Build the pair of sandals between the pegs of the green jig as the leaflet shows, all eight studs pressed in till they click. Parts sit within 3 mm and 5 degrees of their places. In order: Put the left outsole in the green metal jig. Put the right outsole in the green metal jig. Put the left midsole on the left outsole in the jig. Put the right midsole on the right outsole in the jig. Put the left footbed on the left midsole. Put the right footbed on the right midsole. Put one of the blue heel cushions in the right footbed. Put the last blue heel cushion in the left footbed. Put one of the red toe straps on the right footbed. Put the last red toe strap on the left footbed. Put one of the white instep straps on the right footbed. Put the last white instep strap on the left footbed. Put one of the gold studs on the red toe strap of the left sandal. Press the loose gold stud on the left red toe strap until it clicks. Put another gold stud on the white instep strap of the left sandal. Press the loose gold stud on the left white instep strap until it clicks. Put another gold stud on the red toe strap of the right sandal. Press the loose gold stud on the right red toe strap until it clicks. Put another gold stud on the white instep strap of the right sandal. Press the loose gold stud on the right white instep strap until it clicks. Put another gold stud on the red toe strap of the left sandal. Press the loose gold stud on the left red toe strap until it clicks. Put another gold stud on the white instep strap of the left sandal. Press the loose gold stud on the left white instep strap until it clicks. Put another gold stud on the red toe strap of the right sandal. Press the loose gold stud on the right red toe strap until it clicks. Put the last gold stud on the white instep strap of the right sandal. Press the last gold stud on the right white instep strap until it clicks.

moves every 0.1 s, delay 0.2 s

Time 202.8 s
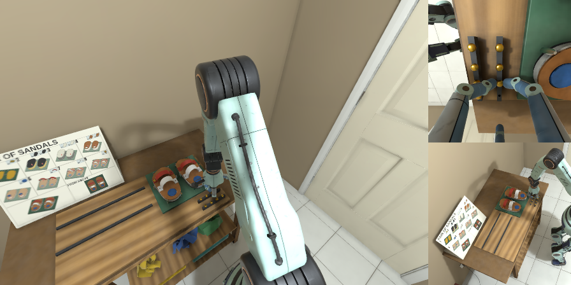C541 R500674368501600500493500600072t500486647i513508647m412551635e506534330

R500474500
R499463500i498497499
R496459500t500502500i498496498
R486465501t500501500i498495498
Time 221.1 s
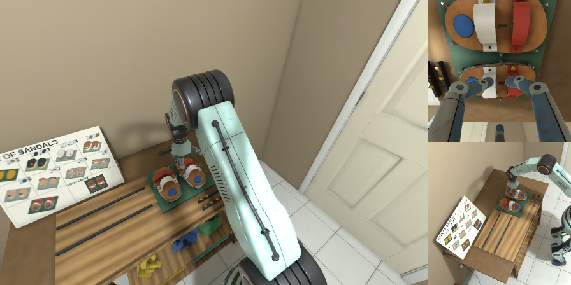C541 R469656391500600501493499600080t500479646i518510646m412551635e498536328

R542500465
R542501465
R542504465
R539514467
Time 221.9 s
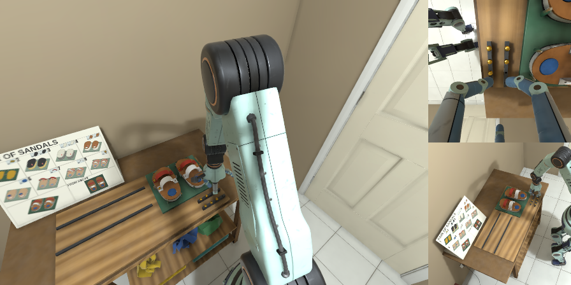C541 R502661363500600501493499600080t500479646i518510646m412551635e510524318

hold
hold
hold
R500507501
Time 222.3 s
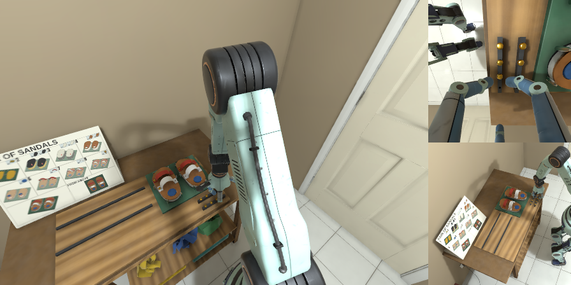C541 R506668360500600501493499600080t500479646i518510646m412551635e510527322

R499514501
R499515500
R500512500
R500507500
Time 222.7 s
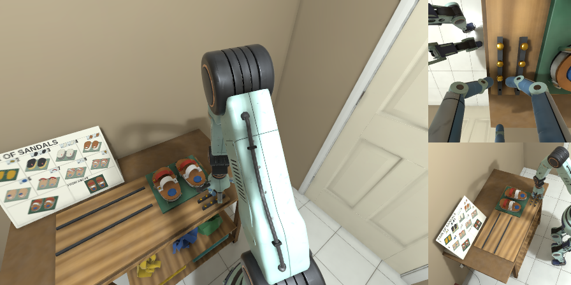C541 R505671360501600501493499600080t500479646i518510646m412551635e509529324

hold
hold
Rt500502500i498499500
hold
Rt500502500
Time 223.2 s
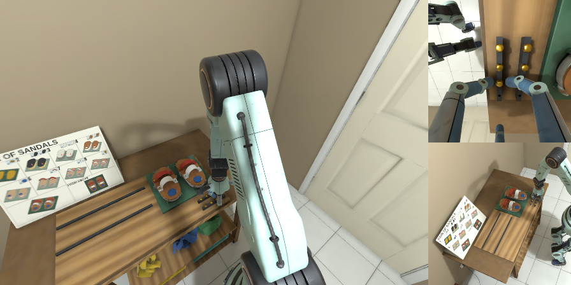C541 R505674360501600501493499600079t500480646i518510646m412551635e509531327

Rt500502500i498499500
Rt500502500
Rt500502500i498499500
Rt500502500i498499500
Rt500502500
Rt500502500i498499500
Rt500502500
Rt500502500i498499500
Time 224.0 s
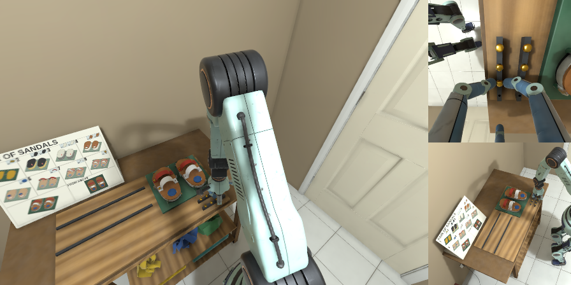C541 R505674360500600501493499600074t500484646i514508646m412551635e509531327

Rt500503500
R500498500
R500487500t500503500i498499500
R500474500
R499463501i498498500
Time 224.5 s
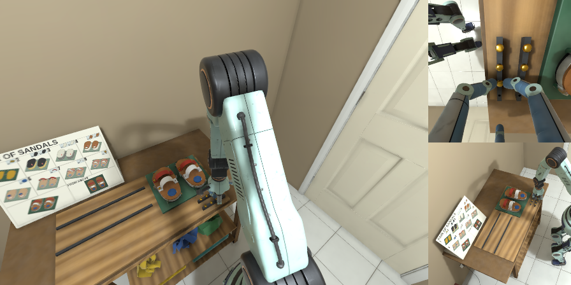C541 R505674360500600501493499600072t500486647i513508647m412551635e509531327

R497458502i498496499
R489465508499500500500t500501499i498495498
R483476514
R487489510
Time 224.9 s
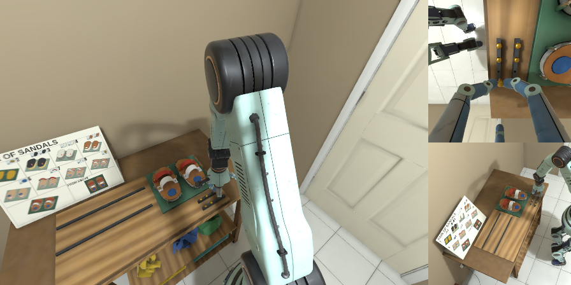C541 R505659361500600501493499600071t500487647i513508648m412551635e512522315

R496497504
R500500500
hold
hold
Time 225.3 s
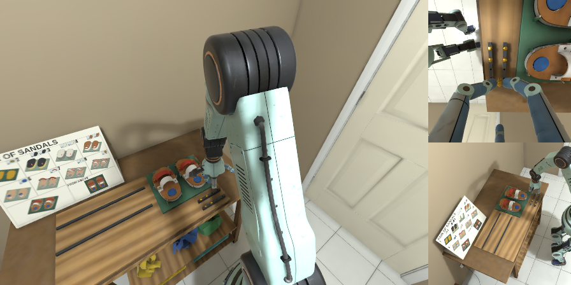C541 R500653364500600500493500600071t500486647i513507647m412551635e512521312

hold
R489500508
R478500517
R468500525
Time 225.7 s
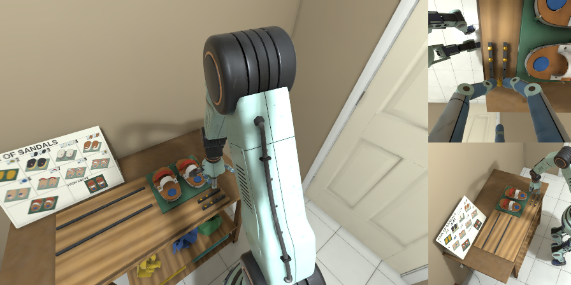C541 R499653365500600500493500600071t500486647i513507647m412551635e512521312

R461500530
R459502532
R459504531
R461512529
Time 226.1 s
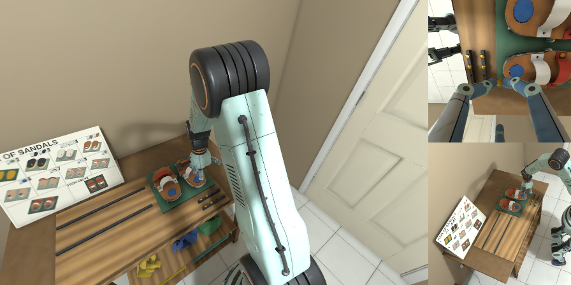C541 R484653376501600500493500600071t500486647i513507647m412551635e506526318

R466520526
R477524518
R488522509
R497512503
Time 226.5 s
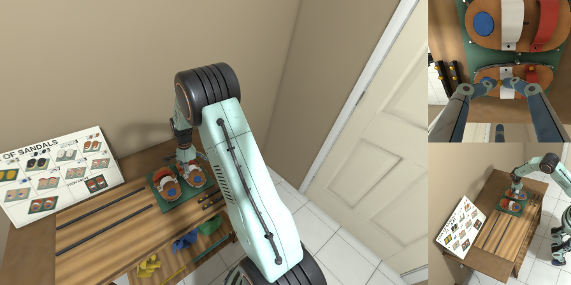C541 R469659388501600500493500600071t500486647i513507647m412551635e497537328

hold
hold
R500500500
R500501500
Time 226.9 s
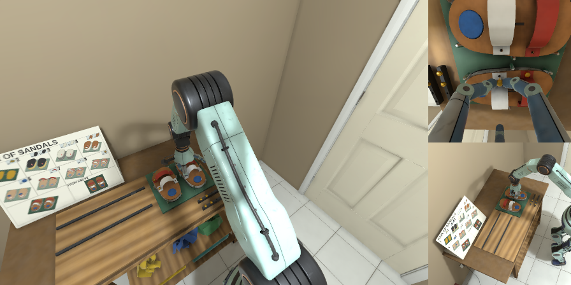C541 R467663389500600500493500600071t500486647i513507647m412551635e495541332

R500503499501500499500
R500504499
R500504500
R500503500
R500503500
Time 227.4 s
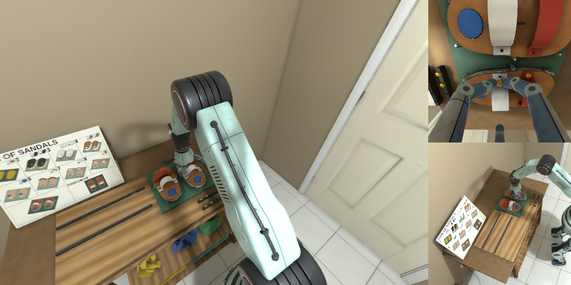C541 R467664389501600501493499600071t500486647i513507647m412551635e494542332

R500503500
R499503500
R499503500
R500503499
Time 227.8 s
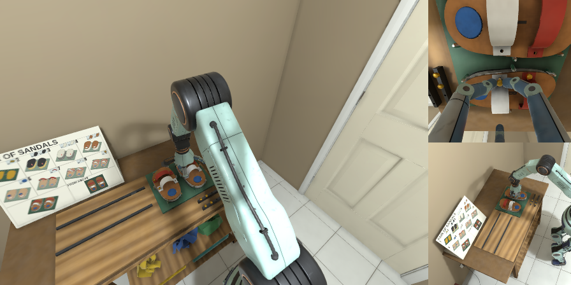C541 R467666389501600501493499600071t500486647i513507647m412551635e494542332

R500502499
R499502499
R499503500
hold
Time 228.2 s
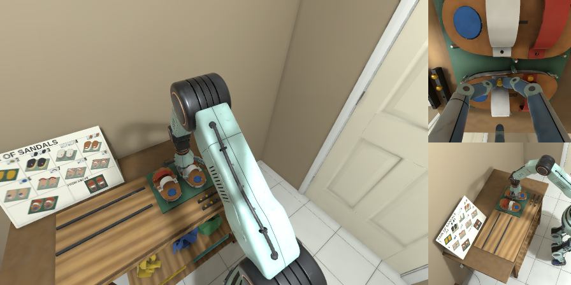C541 R467667389501600501493499600071t500486647i513507647m412551635e494543333

hold
Rt500501499i498500499
Ri497501499
Rt500498499i501502500
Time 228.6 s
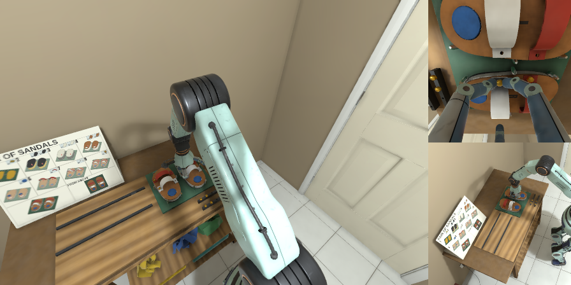C541 R467668389501600501493499600071t500486647i513506647m412551635e493543333

Ri502500500
Ri503498500
Rt500497500i503499500
Rt500497500i502501500
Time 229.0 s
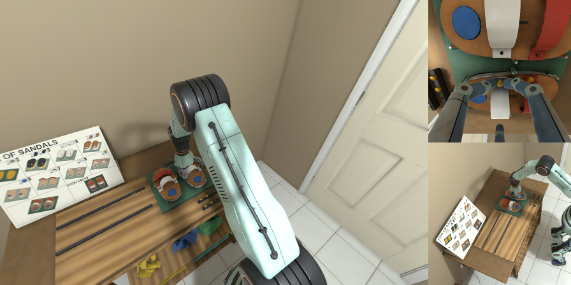C541 R467668389501600501493499600073t500484646i513509647m412551635e493543333

Rt500496500
Rt500497501i501502500
Ri501502500
hold
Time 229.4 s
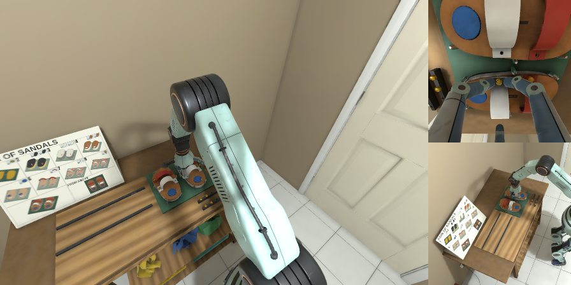C541 R467668389501600501493499600077t500480646i516508647m412551635e493543333

Ri502501500
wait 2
R503495497
R506491494499500501500
R508495492
